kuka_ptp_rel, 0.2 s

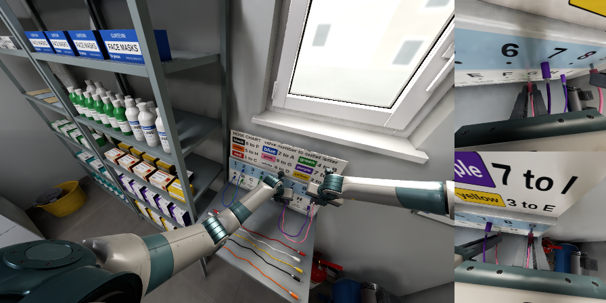R joints 89 31 -123 94 -124 53 -90, 715 -209 1004, 42 -6 -91, -13 -99 0, 12. L joints 34 -6 -30 65 21 -67 27, 730 -90 912, 37 -39 -84, -12 -92 37, 12. Torso joints 933. Base. Camera 138 30 1671, 73 29 -62, 37 -93 0

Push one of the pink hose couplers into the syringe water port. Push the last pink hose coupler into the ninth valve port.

R: PTP_REL {A1 0.00, A2 -0.26, A3 0.10, A4 -0.95, A5 0.65, A6 -0.33, A7 -0.83}
R: GRIP(0.2)
L: PTP_REL {A1 0.73, A2 -0.31, A3 0.13, A4 -1.38, A5 0.19, A6 0.52, A7 -0.32}
L: GRIP(0.0)
